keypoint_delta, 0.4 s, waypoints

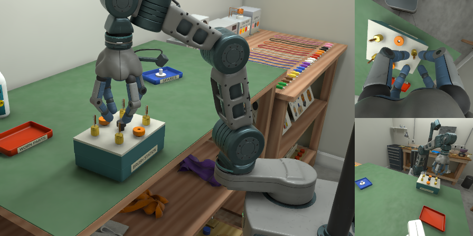R -115 426 894, 0 100 0, -76 0 -65, 36, tips 0 -28 157, 28 0 158, 0 28 157, -28 0 157. Base. Camera 1653, 2 44 90, 100 -5 0

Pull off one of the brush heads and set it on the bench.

R498561500489501490512501510t500509500i490500500m500492500r508500500 B500500500
